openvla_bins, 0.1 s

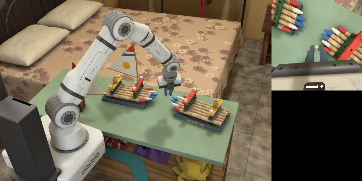R 169 14 1686, 2 64 77, 99 -12 7, 15. Camera 1154, -6 -80 -59

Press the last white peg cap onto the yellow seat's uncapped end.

149 123 125 130 132 131 0
